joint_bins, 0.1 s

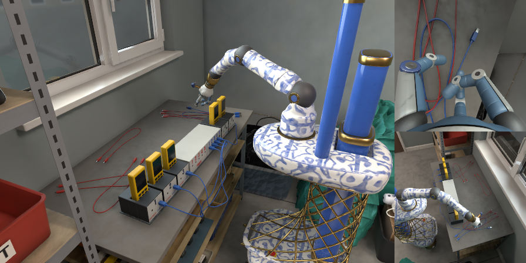R joints 23 65 -16 61 44 31 35, 702 -331 831, 49 -11 -86, -9 -99 7, 34, tips 0 -37 142, -18 -10 95, -15 9 146. Torso joints 529. Base. Camera -69 1140 1501, 42 -78 -47, -89 -46 -4

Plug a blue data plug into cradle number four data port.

128 128 128 128 128 128 128 61 128 128 128 128 128 128 128 128 128 128 138 121 128
